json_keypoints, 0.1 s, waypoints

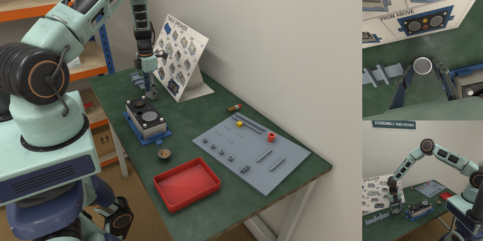R 390 439 27, 0 0 -100, 7 -100 0, 57. Base. Camera 119 -537 635, 31 72 -62, 91 -42 -3
{"arm": {"points": [389.7, 438.5, 146.5, 387.0, 476.7, 26.5, 392.5, 400.3, 26.5]}, "base": [0.0, 0.0, 0.000]}

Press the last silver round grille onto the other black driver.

{"arm": {"points": [388.1, 437.6, 157.5, 387.0, 471.5, 37.7, 391.9, 404.7, 37.4]}, "base": [-0.3, 0.3, 0.000]}
